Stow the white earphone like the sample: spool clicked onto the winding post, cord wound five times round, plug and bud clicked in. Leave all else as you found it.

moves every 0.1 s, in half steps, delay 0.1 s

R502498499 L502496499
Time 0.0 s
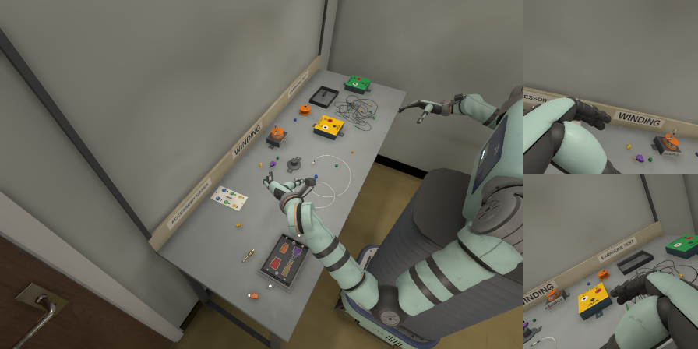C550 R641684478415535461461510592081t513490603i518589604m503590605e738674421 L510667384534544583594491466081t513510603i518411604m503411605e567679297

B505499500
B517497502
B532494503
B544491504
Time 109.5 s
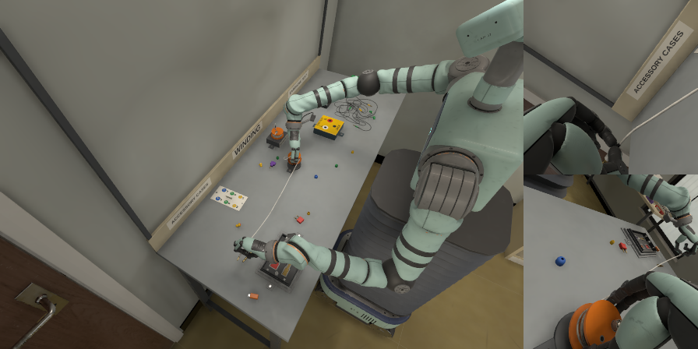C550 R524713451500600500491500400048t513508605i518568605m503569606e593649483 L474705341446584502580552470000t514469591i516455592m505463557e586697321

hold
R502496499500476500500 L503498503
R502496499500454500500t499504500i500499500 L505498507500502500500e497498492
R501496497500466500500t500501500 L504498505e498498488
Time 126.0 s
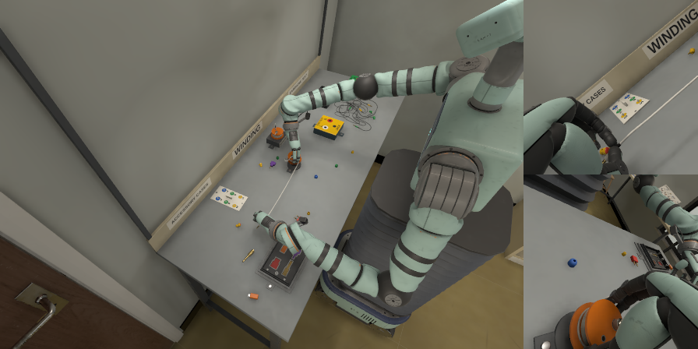C550 R524713451500600500511500401048t513508605i518569605m503569605e588649476 L490716374480591535577537448000t514469591i516455592m505463557e579692311

hold
R504496501
Rt500499500
R503494501
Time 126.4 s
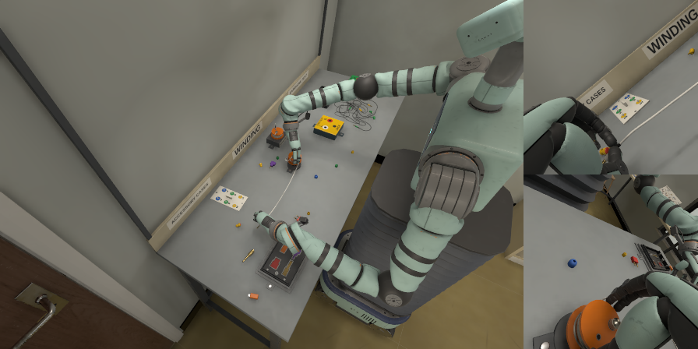C550 R524712451500600501511501401060t513503605i518575605m504576605e588649476 L490716374480591535577537448000t514469591i516455592m505463557e579692311

R502476499
R504460499500508500500
R504470501500542500500t500501500
R503488503500578500500e556498578
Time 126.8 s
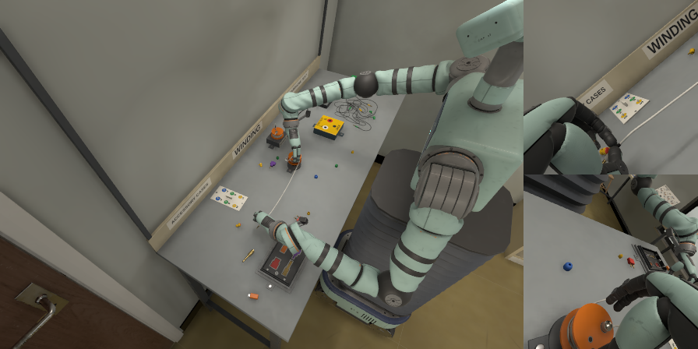C550 R524708451500600501508501400061t513502605i518575605m504576605e589647479 L490716374480591535577537448000t514469591i516455592m505463557e579692311

R505496502499596503500
R504498501499600503500
R503496501499598503500
R504496499498594501500e519472529
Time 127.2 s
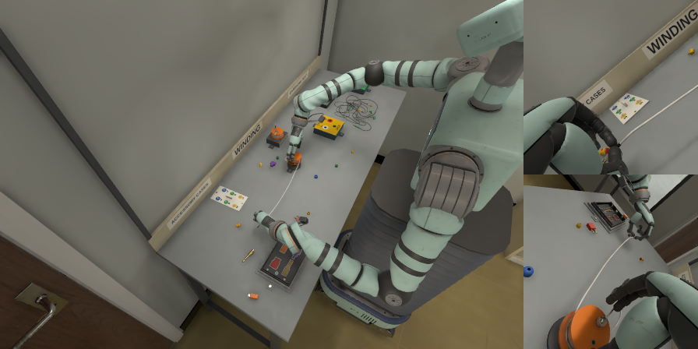C550 R524707451500600502445502416060t513503605i518575605m504576605e601645495 L490716375480591535577537448000t514469591i516455592m505463557e579692311

R505498496498594501500e517506513
R501498497498598501500
R498496501499600503500
R499496503501600504500
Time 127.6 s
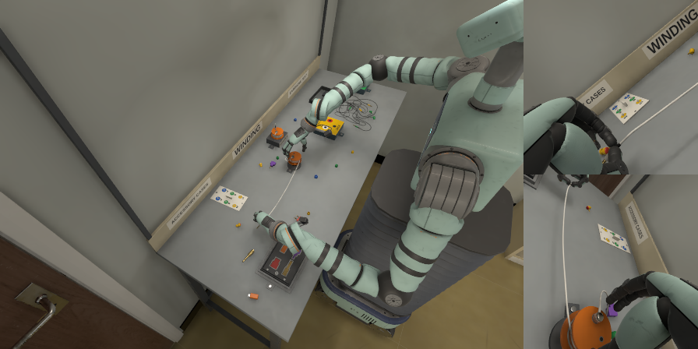C550 R525707451501600500404501473060t513503605i518575605m504576605e605645499 L490716374480591535577537448000t514469591i516455592m505463557e579693311

R501496502503600501500
R500496500503600501500
R500496500503600501500
R503498501502602499500e461534422
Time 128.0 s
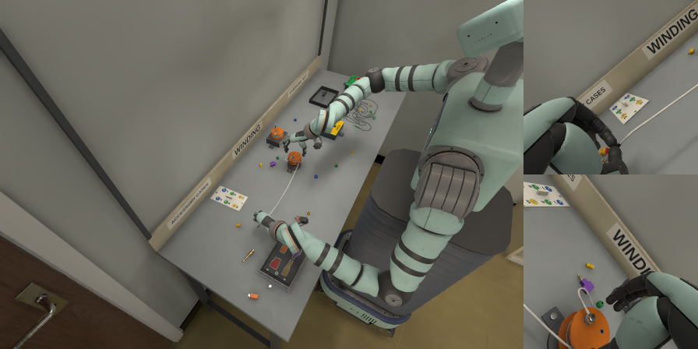C550 R524707451500600500411500546060t513503605i518575605m504576605e601654490 L490716374480591535577537448000t514469591i516455592m505463557e579693311

R504498501502600499500
R504498501502598499500
R504500501502584499500
R501496497502566499500e485530412
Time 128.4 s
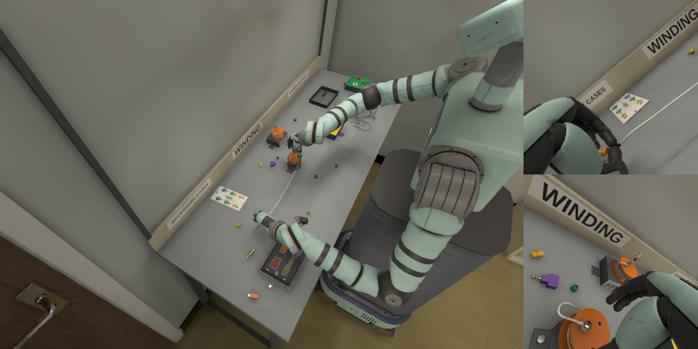C550 R524707451499600499466500594060t513503605i518575605m504576605e593660473 L490716374480591535577537448000t514469591i516455592m505463557e579692311

R499494498502558499500
R507502502501546497500
R513506500501522497500
R508502499502506499500
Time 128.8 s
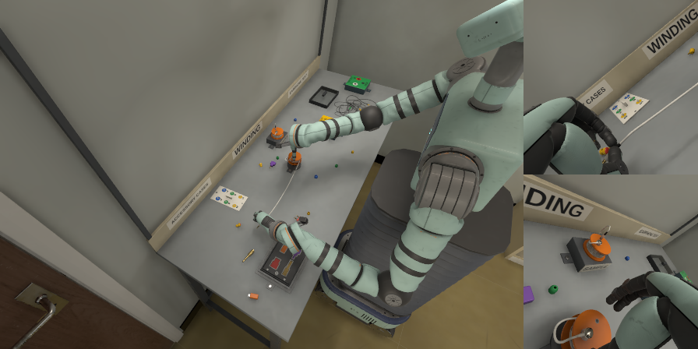C550 R523706451499600500510500600060t513503605i518575605m504576605e592668452 L490716374480591535577537448000t514469591i516455592m505463557e579692311

hold
hold
R504498501
hold
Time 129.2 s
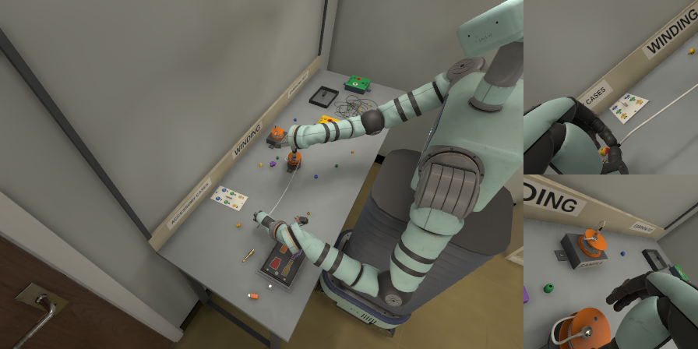C550 R524707451500600501513499599060t513503605i518575605m504576605e592669450 L490716374480591535577537448000t514469591i516455592m505463557e579692311

R504500499t500501500i500499500m500498500
R504518499t500502500i500498500m500499500
R503534501t500503500i500497500m500498500
R503524503t500499500i499500500m499500500e494492513
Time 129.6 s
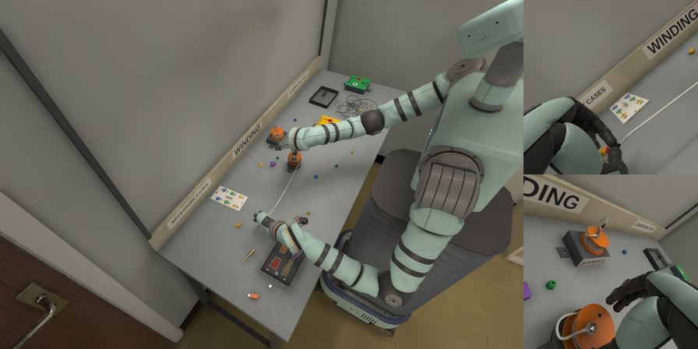C550 R524710450500600501512499599058t513504605i518574605m504575605e592669450 L490716374480591535577537448000t514469591i516455592m505463557e579692311

R503506503t500503500i500498500m500498500
Rt500500499i500501500m500499500
Rt500501500i500498500m500497500
Rt500504500i500495500m500495500
Rt500505500i500495500
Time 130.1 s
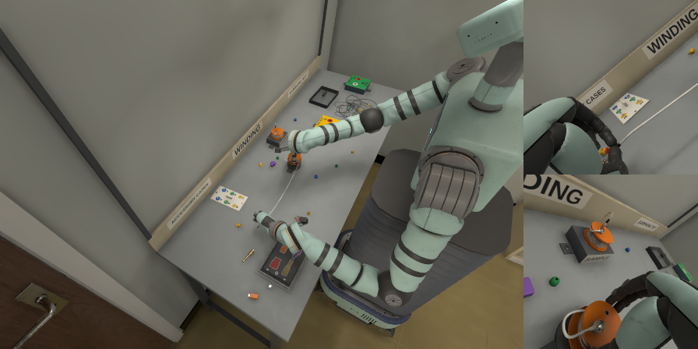C550 R524713451500600501512499599055t513506604i518573605m504573605e592668452 L490716374480591535577537448000t514469591i516455592m505463557e579692311

Ri500499500m500496500
Rt500501500i500499500m500499500
Rt500503500i500497500
hold
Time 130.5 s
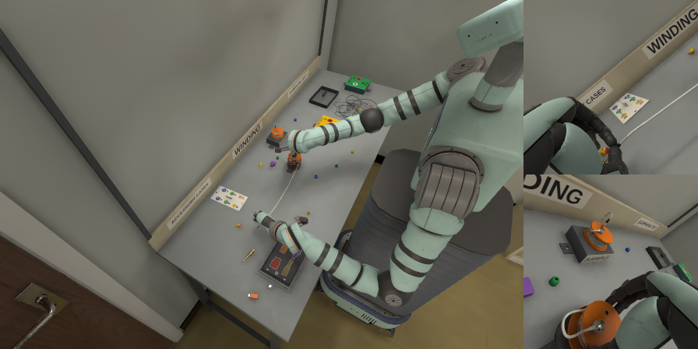C550 R524713451500600501512499599050t513508605i518571605m504570605e592668452 L490716374480591535577537448000t514469591i516455592m505463557e579692311

Rt500504500m500498500
hold
hold
R502496499500496500500 L505496502
R502496499500474500500e504498535 L506498506502502499500
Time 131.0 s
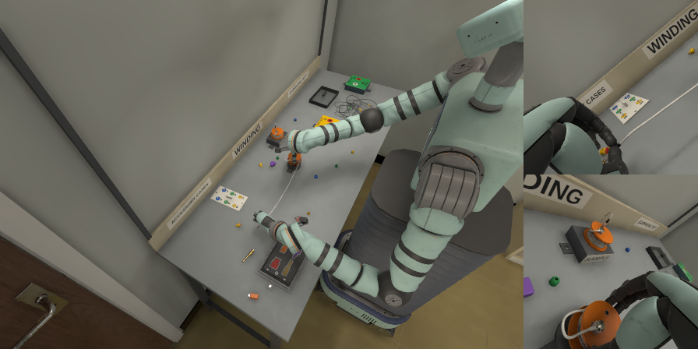C550 R524712451500600501512499599050t513508605i518570605m504570605e592668452 L490716374480591535577537448000t514469591i516455592m505463557e579692311

R503496501500448500500 L506500511501504497500
R505498502499424498500 L507500514502504495500
R504498501499406498500e529484604 L510500516502506495500
R503496501498398501500 L511500517502506495500
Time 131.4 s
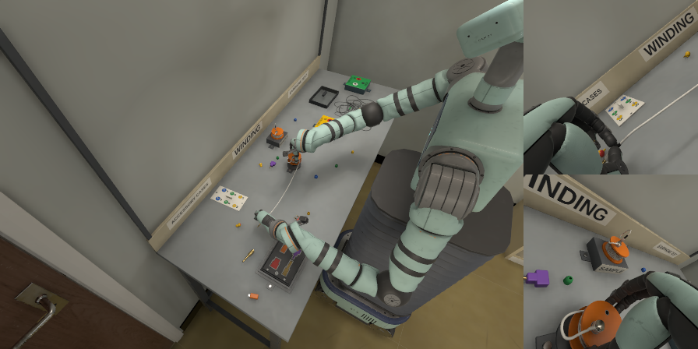C550 R524712451500600501477499597050t513508605i518570605m504570606e595669464 L491717376483591537576536447000t514469591i516455592m505463557e578692311

R503496501497398499500 L511500517504506494500
R503496501499398498500 L511500517504506494500
R503496501500396500500 L509502518505506496500
R501496502498396501500 L510502516503504497500
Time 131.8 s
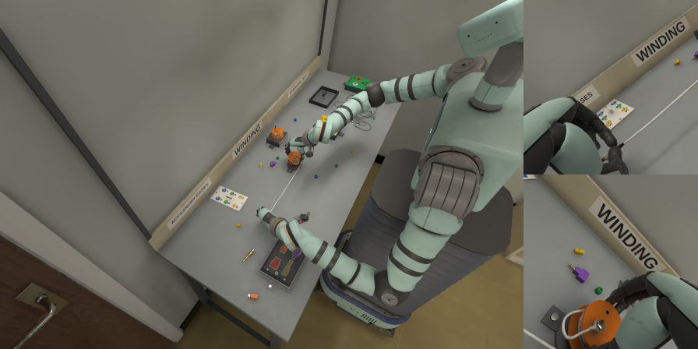C550 R524713451500600501416500554050t513508605i518570605m504570606e602662485 L493717380488591540575534444000t514469591i516455592m505463557e577692311

R503496501497396499500 L510500516503504497500
R502496499497398499500 L511500517503504497500e498504513
R500496500497402499500 L510502516503502497500
R499494503498406501500t500504500i500497500m500498500 L510500516505502496500t500498499
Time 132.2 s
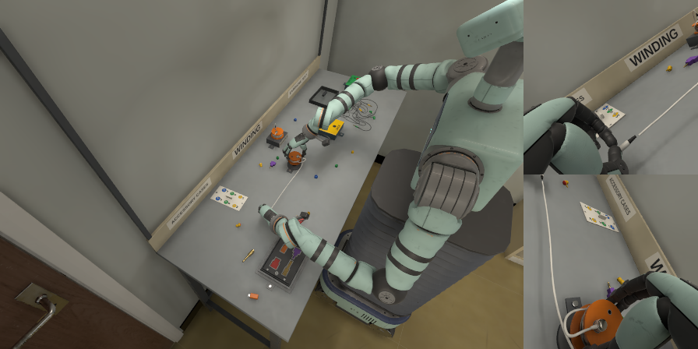C550 R525713451501600501402501479048t513509605i518570605m504569605e606651496 L495719384492590542574534442000t515468590i516456591m505463557e576693312

R497492503498408501500i500497500 L508500516505502496500t500498499i500502499
R496492501498420501500 L507500514503502497500t500497499i500503499m500500499
R498494501498456501500i500497500 Lm500500498
Lt501496498i501504498m500500498
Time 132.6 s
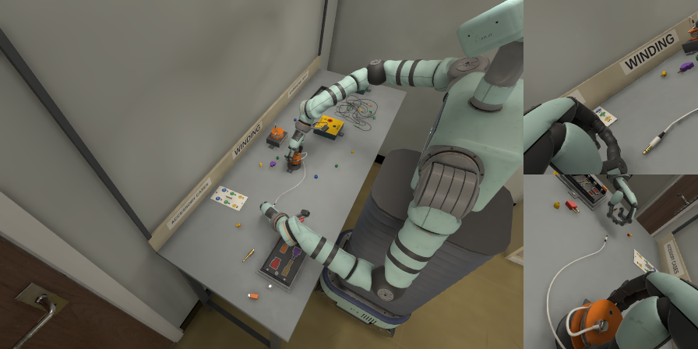C550 R525713451500600502436502423047t513509605i518569606m504568606e602647495 L496719388495589545575533442000t515467589i516457591m506463557e576693314

Lt501495498i501504498m500500498
R502496499500500500500 Lt500498499i500502499m500500498
Lt500499500m500500499
Lm500500501
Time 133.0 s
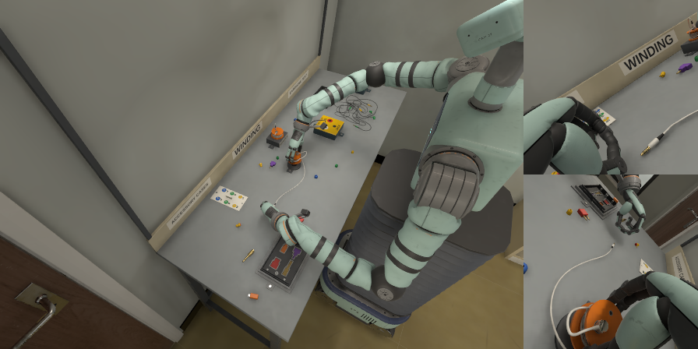C550 R525713451500600501441501419047t513509605i518568606m504568606e602648494 L496719388495589545575533442000t515466590i516457591m506463554e576693314

Lm500500502
Lt500498499m500500503
hold
hold
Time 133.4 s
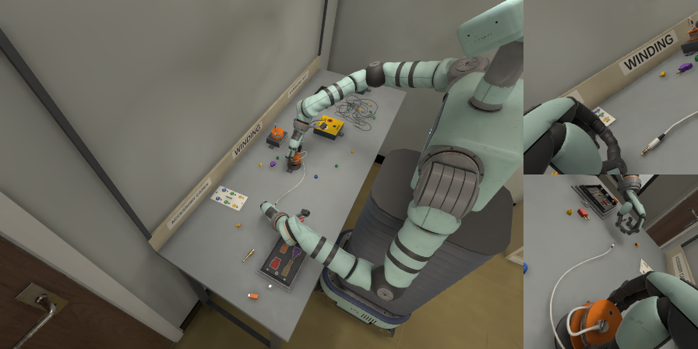C550 R524713451500600501441501419047t513509605i518568606m504568606e602648494 L496719388495589545575533442000t515467590i516457591m506463555e576693314

hold
hold
hold
hold
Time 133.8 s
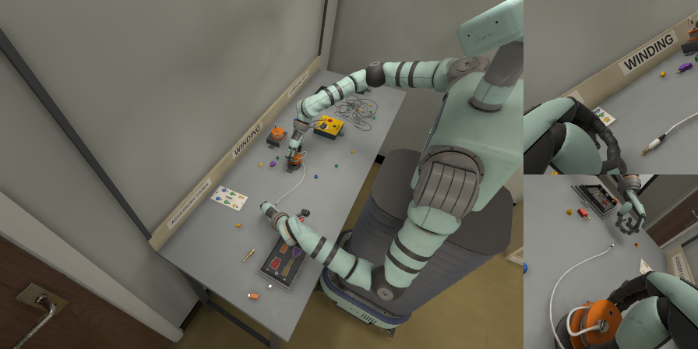C550 R524713451500600501441501419047t513509605i518568606m504568606e602648494 L496719388495589545575533442000t515467590i516457591m506463557e576693314

hold
hold
hold
hold
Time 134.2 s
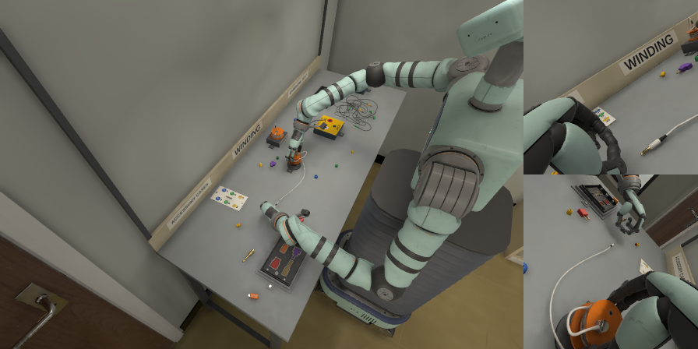C550 R524713451500600501441501419047t513509605i518568606m504568606e602648494 L496719388495589545575533442000t515467590i516457591m506463557e576693314

hold
hold
hold
Lt500499499i500501499
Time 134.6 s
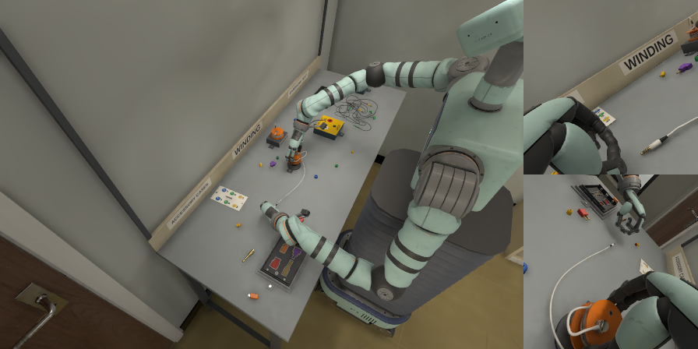C550 R524713451500600501441501419047t513509605i518568606m504568606e602648494 L496719388495589545575533442000t515467590i516457591m506463557e576693314

hold
hold
Lt500498500
hold
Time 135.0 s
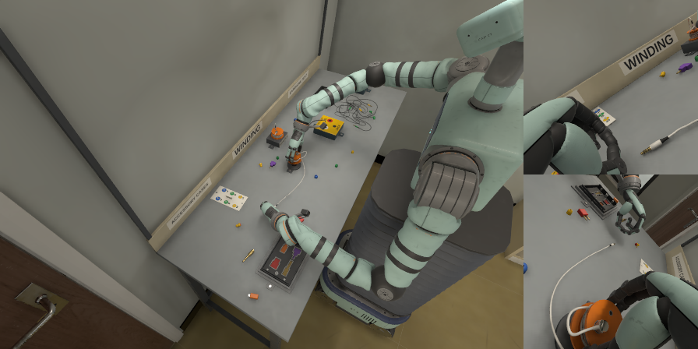C550 R524713451500600501441501419047t513509605i518568606m504568606e602648494 L496719388495589545575533442000t514467590i516457591m506463557e576693314

hold
hold
hold
hold
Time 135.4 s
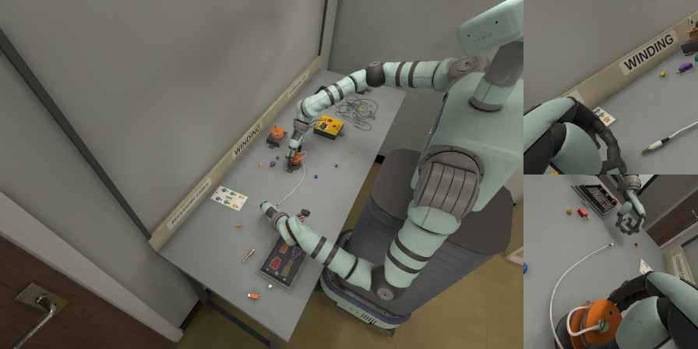C550 R524713451500600501441501419047t513509605i518568606m504568606e602648494 L496719388495589545575533442000t514466590i516457591m506463557e576693314

Li500502499
hold
hold
hold
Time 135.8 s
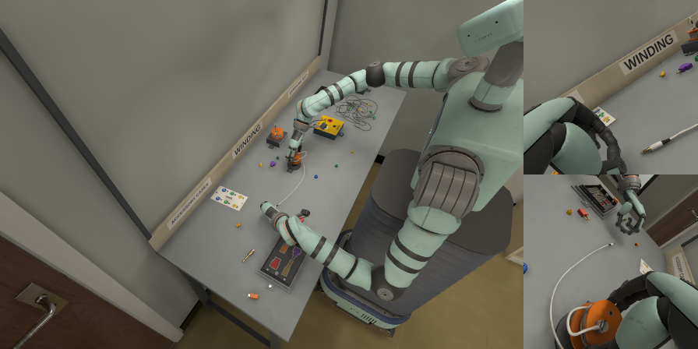C550 R524713451500600501441501419047t513509605i518568606m504568606e602648494 L496719388495589545575533442000t514466590i516457591m506463557e576693314

hold
hold
hold
hold
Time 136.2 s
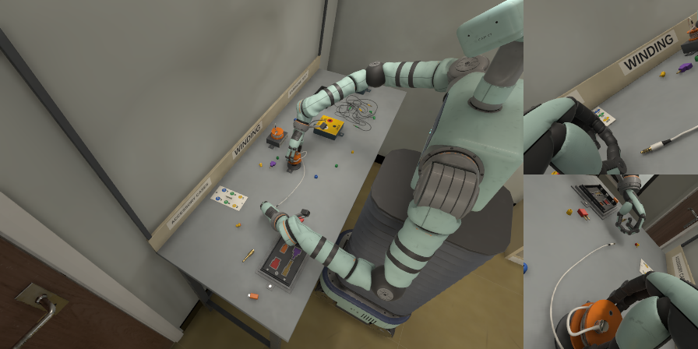C550 R524713451500600501441501419047t513509605i518568606m504568606e602648494 L496719388495589545575533442000t514466590i516457591m506463557e576693314

hold
hold
hold
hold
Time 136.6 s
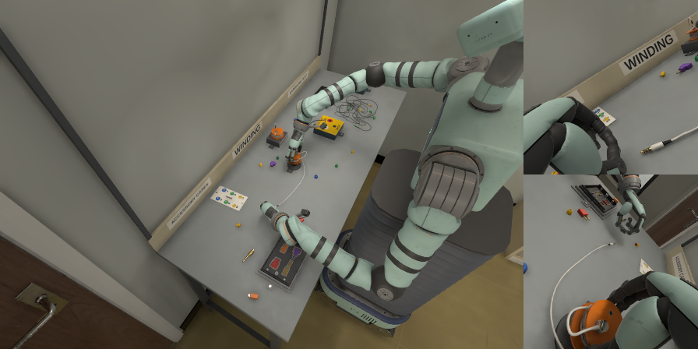C550 R524713451500600501441501419047t513509605i518568606m504568606e602648494 L496719388495589545575533442000t514466590i516457591m506463557e576693314

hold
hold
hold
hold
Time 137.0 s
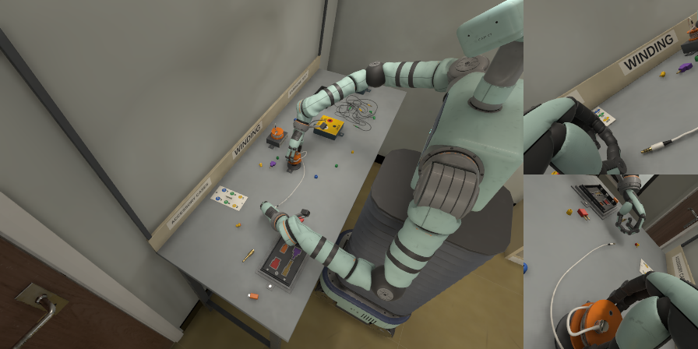C550 R524713451500600501441501419047t513509605i518568606m504568606e602648494 L496719388495589545575533442000t514466590i516457591m506463557e576693314

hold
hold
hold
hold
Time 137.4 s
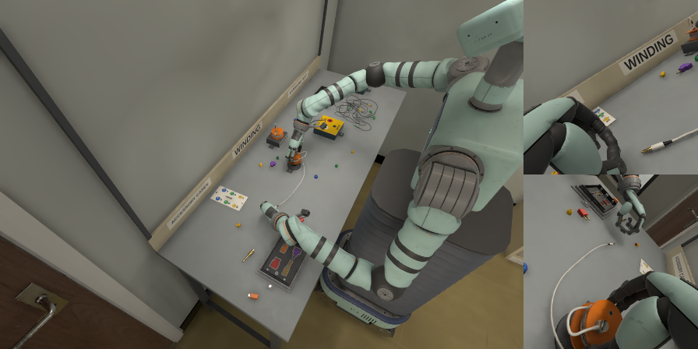C550 R524713451500600501441501419047t513509605i518568606m504568606e602648494 L496719388495589545575533442000t514466590i516457591m506463557e576693314

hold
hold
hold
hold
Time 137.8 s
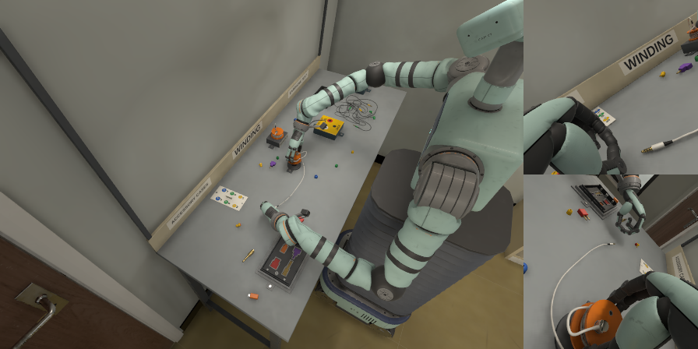C550 R524713451500600501441501419047t513509605i518568606m504568606e602648494 L496719388495589545575533442000t514466590i516457591m506463557e576693314

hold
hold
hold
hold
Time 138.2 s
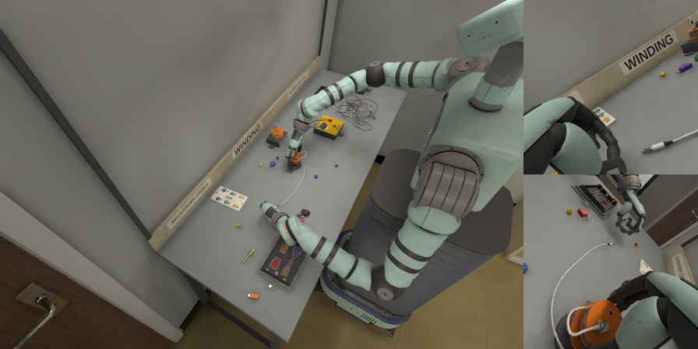C550 R524713451500600501441501419047t513509605i518568606m504568606e602648494 L496719388495589545575533442000t514466590i516457591m506463557e576693314

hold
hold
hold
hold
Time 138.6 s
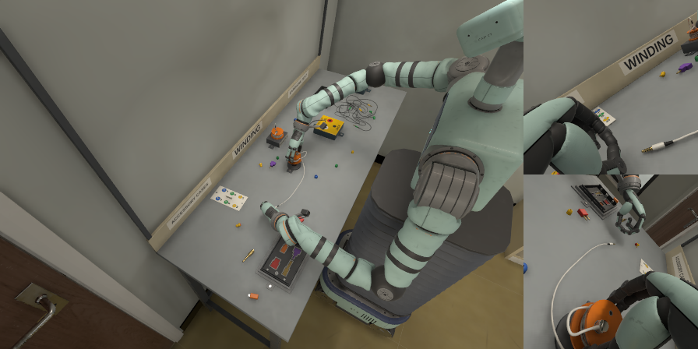C550 R524713451500600501441501419047t513509605i518568606m504568606e602648494 L496719388495589545575533442000t514466590i516457591m506463557e576693314

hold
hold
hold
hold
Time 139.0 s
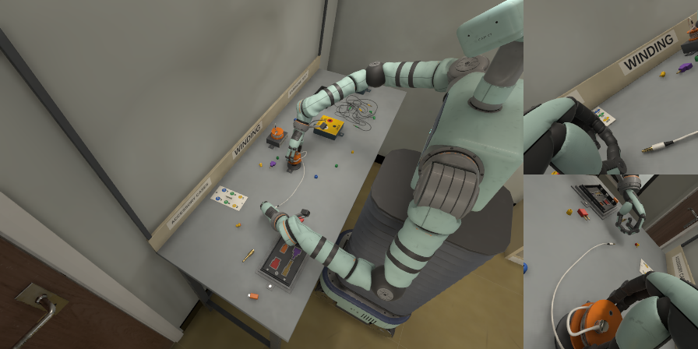C550 R524713451500600501441501419047t513509605i518568606m504568606e602648494 L496719388495589545575533442000t514466590i516457591m506463557e576693314

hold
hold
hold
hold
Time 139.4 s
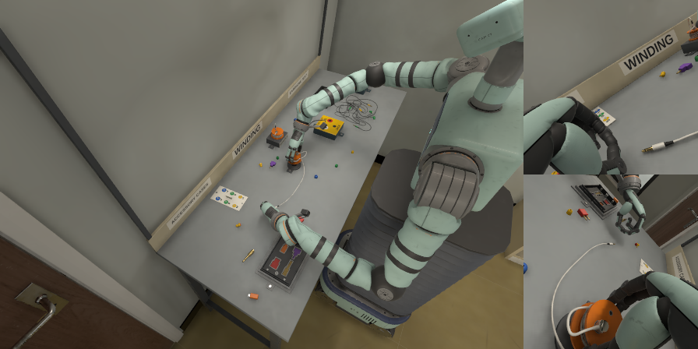C550 R524713451500600501441501419047t513509605i518568606m504568606e602648494 L496719388495589545575533442000t514466590i516457591m506463557e576693314

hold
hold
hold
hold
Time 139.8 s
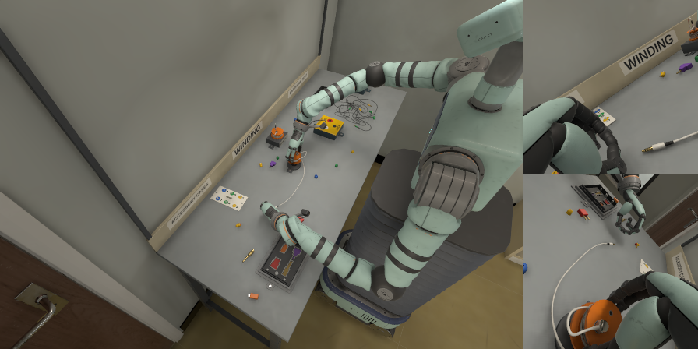C550 R524713451500600501441501419047t513509605i518568606m504568606e602648494 L496719388495589545575533442000t514466590i516457591m506463557e576693314

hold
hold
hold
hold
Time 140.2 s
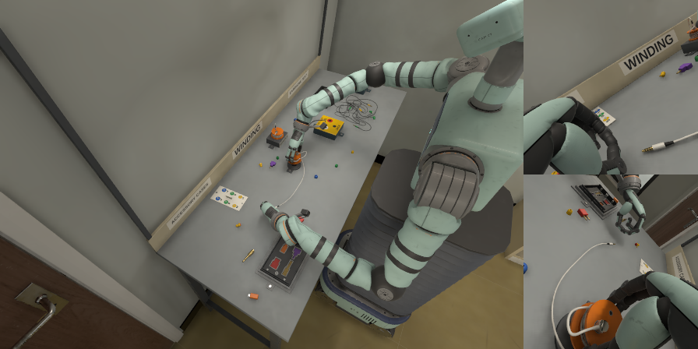C550 R524713451500600501441501419047t513509605i518568606m504568606e602648494 L496719388495589545575533442000t514466590i516457591m506463557e576693314

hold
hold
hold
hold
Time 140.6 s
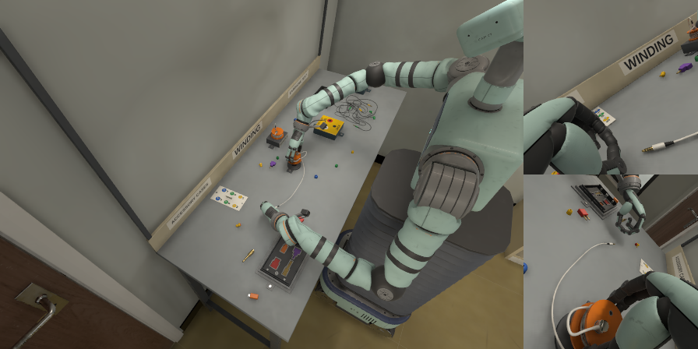C550 R524713451500600501441501419047t513509605i518568606m504568606e602648494 L496719388495589545575533442000t514466590i516457591m506463557e576693314

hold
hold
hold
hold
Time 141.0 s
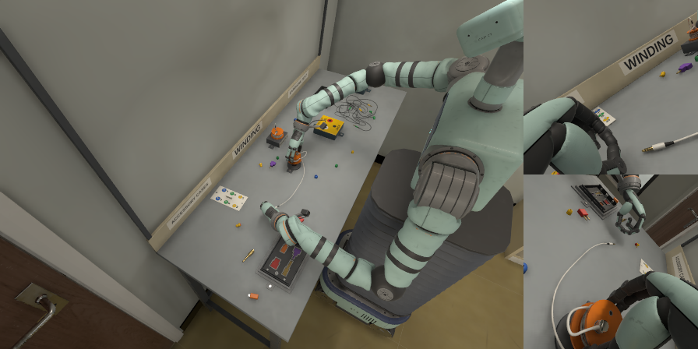C550 R524713451500600501441501419047t513509605i518568606m504568606e602648494 L496719388495589545575533442000t514466590i516457591m506463557e576693314

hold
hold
L504498505492502503500m500500501
L509498512483504506500t501502500i500497500m500500502
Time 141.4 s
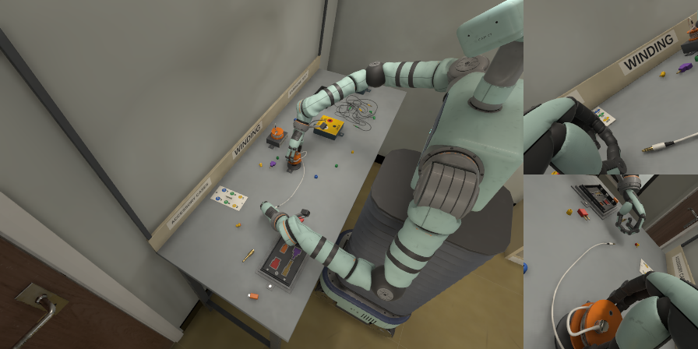C550 R524713451500600501441501419047t513509605i518568606m504568606e602648494 L496719388495589545575533442000t514466590i516457591m506463557e576693314

L512498517475508507500t500506500i499492500m500501503
L514500521469508509500t500508500i499490500m500501504
L514500521467508510500
L514500521467510510500
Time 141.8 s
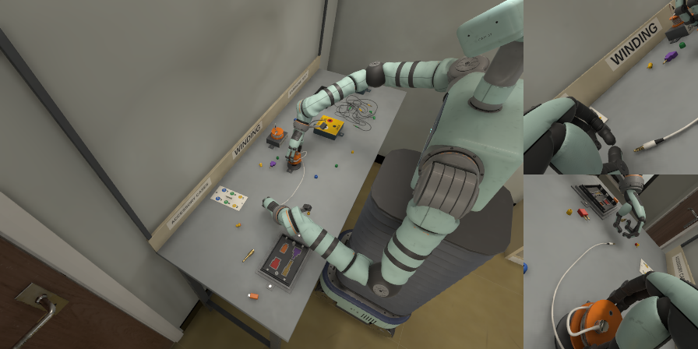C550 R524713451500600501441501419047t513509605i518568606m504568606e602648494 L498720391492595529570526434001t515471590i515451591m506464560e574694317

L514500521467510510500m500499502
L514500521467508510500
L514500521465508510500
L516502520467510510500
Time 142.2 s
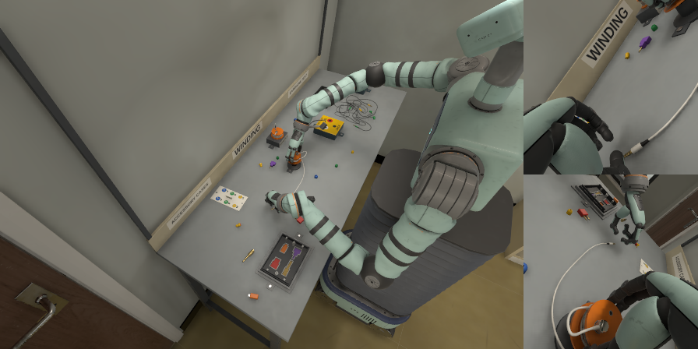C550 R524713451500600501441501419047t513509605i518568606m504568606e602648494 L501721394486599506564514424007t514474590i515446591m506463562e571695323

L512500517473508508500
L509498514479506507500
hold
hold
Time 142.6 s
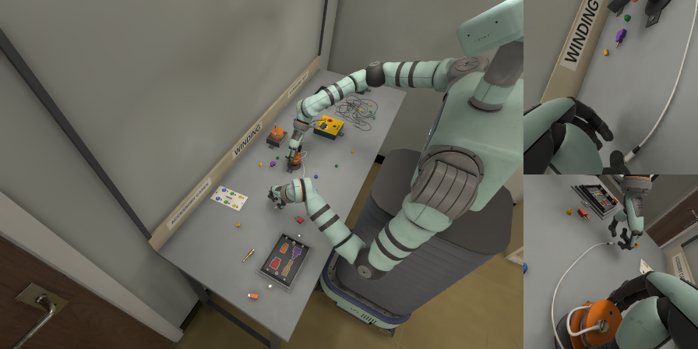C550 R524713451500600501441501419047t513509605i518568606m504568606e602648494 L503722398479597486559501419007t514474590i515446591m506463563e569695329

L502498499500500500500
hold
hold
hold
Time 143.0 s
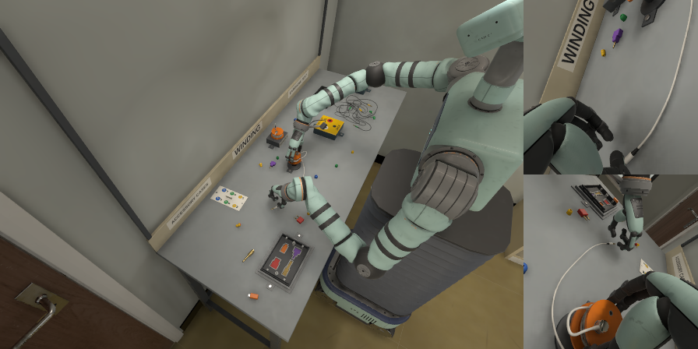C550 R524713451500600501441501419047t513509605i518568606m504568606e602648494 L503722398479597485558500419007t514474590i515446591m506463563e569695329

L504502499500508500500
L506510498500516500500
L508512497500518500500
L507512495500516500500
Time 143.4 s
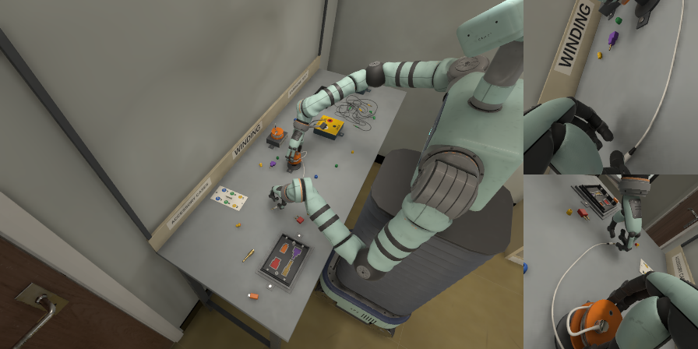C550 R524713451500600501441501419047t513509605i518568606m504568606e602648494 L503723398478597486553500415007t514474590i515446591m506463563e568695327

L503506497500510500500
L502500499
hold
hold
